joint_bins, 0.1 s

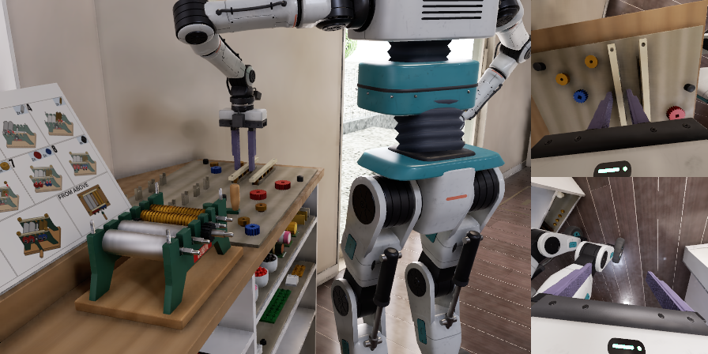R joints 54 57 -123 103 -111 40 -129, 165 -278 615, -30 14 -94, 4 -99 -16, 128. L joints 74 79 -108 118 70 -62 5, 322 369 781, 0 0 -100, -64 -77 0, 33. Torso joints 389. Base. Camera -983 810 1175, 89 -35 -30, -37 -93 -2

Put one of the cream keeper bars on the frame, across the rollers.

128 128 128 128 128 128 128 255 128 128 128 128 128 128 128 0 128 128 128 128
